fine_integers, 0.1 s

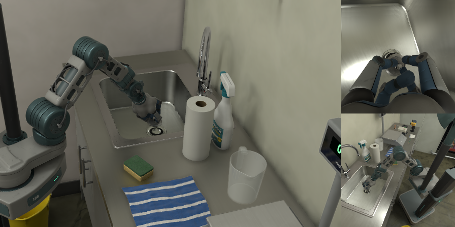R 265 661 830, 16 52 -84, 96 -29 0, 15, tips 0 -14 157, 27 0 158, 0 19 160, 24 0 99. Camera 1039 -886 2095, -33 74 -58, 89 44 5
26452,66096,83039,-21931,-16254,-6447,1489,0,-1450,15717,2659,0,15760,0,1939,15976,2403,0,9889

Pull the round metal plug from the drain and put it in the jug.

28151,63020,87416,-22267,-15945,-6419,14,0,-618,15329,2642,0,15706,0,638,15349,2411,0,9857
